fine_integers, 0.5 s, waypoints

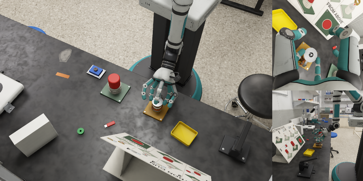R 492 241 119, 80 23 -56, 12 -97 -22, 101, tips 0 -61 147, 58 -19 146, 36 49 146, -32 45 147, -48 -17 147. Base. Camera 1033 536 1153, -43 -33 -84, -60 80 -1
49223,24144,11924,-25727,-111,-13112,10123,0,-6061,14687,5780,-1877,14643,3599,4860,14632,-3166,4468,14711,-4804,-1660,14748,0,0,0

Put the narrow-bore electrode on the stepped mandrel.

49250,24111,10651,-25723,-109,-13110,9802,0,-6116,14685,5746,-1873,14642,3586,4829,14631,-3233,3929,14747,-4547,-1250,14667,3,6,-1
